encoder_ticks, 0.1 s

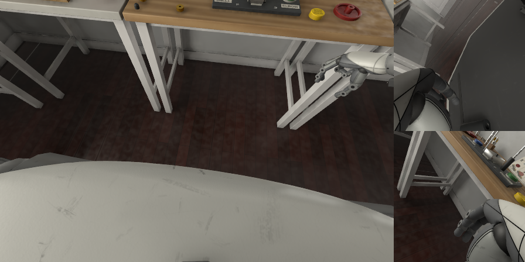R joints 11 72 -9 129 72 -66 10, 526 -368 754, 0 0 -100, 81 58 0, 58, tips 13 14 134, 25 88 136, 7 88 135, -11 44 71. L joints -28 33 -63 96 -48 -14 18, 131 81 316, 30 3 -95, -27 96 -6, 50, tips 11 -6 134, 16 -96 136, 7 -47 80, -11 -43 71. Torso joints 507. Base. Head 9 66. Camera 110 8 1183, 40 6 -91, 15 -99 0
2177,2873,1950,3519,2872,1296,2156,58,13,14,134,25,88,136,7,88,135,-11,44,71,1735,2423,1333,3135,1505,1891,2258,50,11,-6,134,16,-96,136,7,-47,80,-11,-43,71,507,0,0,2048,2146,2797

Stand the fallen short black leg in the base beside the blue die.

2177,2873,1950,3519,2872,1296,2156,58,13,13,134,26,88,136,7,89,135,-11,44,70,1693,2389,1388,3132,1510,1903,2287,50,11,-6,133,16,-95,136,7,-47,79,-11,-43,71,507,0,0,2048,2146,2797
